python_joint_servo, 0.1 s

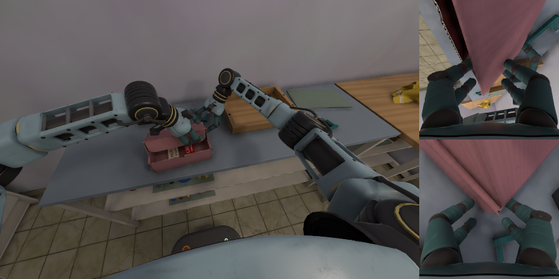R joints 67 22 -59 59 93 -89 -24, 561 -80 49, -17 51 -84, 62 72 32, 45, tips 19 -30 131, 19 31 131, -19 30 131, -19 -30 131. L joints 87 34 -84 114 -103 64 83, 456 -32 137, 27 -47 -84, 96 9 26, 42, tips 18 30 131, 19 -28 131, -19 -30 131, -19 30 131. Torso joints 600. Base. Camera 127 -15 512, 60 -13 -79, -21 -98 0
right.servo_j([1.171, 0.391, -1.037, 1.022, 1.620, -1.555, -0.415])
right.gripper.move(0.045)
right.move_thumb(0.019, -0.030, 0.131)
right.move_index(0.019, 0.031, 0.131)
right.move_middle(-0.019, 0.030, 0.131)
right.move_ring(-0.019, -0.030, 0.131)
left.servo_j([1.516, 0.593, -1.468, 1.992, -1.791, 1.114, 1.456])
left.gripper.move(0.042)
left.move_thumb(0.018, 0.030, 0.131)
left.move_index(0.019, -0.028, 0.131)
left.move_middle(-0.019, -0.030, 0.131)
left.move_ring(-0.019, 0.030, 0.131)
torso.move(0.600)
base.move(0.000, 0.000, 0.000)

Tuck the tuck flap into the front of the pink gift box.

right.servo_j([1.169, 0.392, -1.039, 1.025, 1.620, -1.558, -0.420])
right.gripper.move(0.030)
right.move_thumb(0.018, -0.030, 0.131)
right.move_index(0.019, 0.020, 0.130)
right.move_ring(-0.019, -0.031, 0.131)
left.servo_j([1.510, 0.598, -1.476, 2.008, -1.822, 1.101, 1.470])
left.gripper.move(0.027)
left.move_thumb(0.018, 0.029, 0.131)
left.move_index(0.019, -0.022, 0.131)
left.move_middle(-0.019, -0.031, 0.131)
left.move_ring(-0.019, 0.029, 0.131)
